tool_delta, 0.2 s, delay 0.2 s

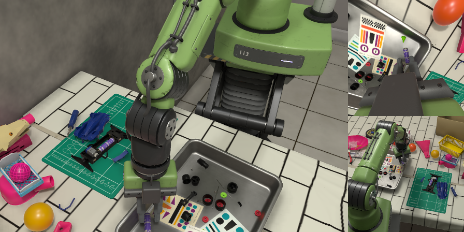R -44 593 342, -5 98 -18, -99 -7 -10, 20. Camera 630, 1 69 73, 100 -1 0

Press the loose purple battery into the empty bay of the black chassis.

R500500517
